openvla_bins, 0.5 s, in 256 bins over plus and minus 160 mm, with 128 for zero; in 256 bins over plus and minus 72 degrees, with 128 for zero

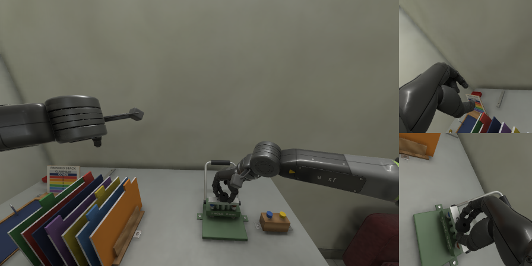R 90 224 474, 0 94 35, -67 -26 69, 28, tips 16 26 124, 26 70 126, 4 69 126, -10 43 56, -22 42 51. L -322 15 414, -37 62 70, 53 75 -38, 18, tips 15 -24 125, 15 -69 126, 6 -44 74, -10 -40 66, -22 -39 60. Base. Camera 489, 0 -94 -35

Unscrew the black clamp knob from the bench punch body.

127 129 128 128 211 158 103 128 124 128 126 130 127 130 132 128 128 126 134 128 127 133 128 128 128 128 128 128 46 128 128 128 128 128 128 128 128 128 128 128 128 128 128 128 128 128 128
